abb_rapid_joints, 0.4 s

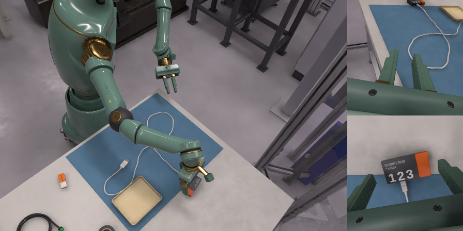R joints 72 73 -33 50 101 -109 -136, 486 -730 50, 15 -13 -98, -64 -77 0, 102. L joints 122 -14 -120 92 157 22 126, 445 -295 85, 16 -92 -37, -98 -18 0, 24. Torso joints 177. Camera 291 -1111 1061, 12 56 -82, 99 -11 8
T_ROB_R: MoveAbsJ [71.6,73.4,-33.4,50.2,100.8,-108.8,-135.7], vmax, fine, tool0;
T_ROB_R: g_MoveTo 102.4;
T_ROB_L: MoveAbsJ [121.6,-14.1,-120.4,91.7,156.8,22.0,126.3], vmax, fine, tool0;
T_ROB_L: g_MoveTo 24.1;
Set_torso [176.6];

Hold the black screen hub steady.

T_ROB_R: MoveAbsJ [69.9,71.6,-33.2,46.4,99.4,-105.1,-139.4], vmax, fine, tool0;
T_ROB_R: g_MoveTo 96.0;
T_ROB_L: MoveAbsJ [121.7,-14.1,-120.5,91.8,156.8,22.1,126.2], vmax, fine, tool0;
